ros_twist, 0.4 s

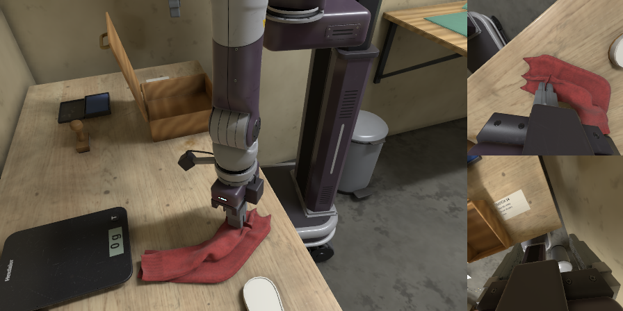R 329 -197 208, 0 0 -100, 0 -100 0, 94. L 217 497 16, 0 -1 -100, 54 84 -1, 4. Base. Camera 256 887 519, -7 -75 -66, -99 11 -2

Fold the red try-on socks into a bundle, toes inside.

right_twist: {linear: {x: 0.000, y: 0.000, z: 0.000}, angular: {x: 0.00, y: 0.00, z: 0.00}}
right_gripper: {position: 0.094}
left_twist: {linear: {x: -0.005, y: 0.010, z: 0.041}, angular: {x: 0.00, y: 0.00, z: -0.04}}
left_gripper: {position: 0.002}
cmd_vel: {linear: {x: 0.000, y: 0.000}, angular: {z: 0.000}}
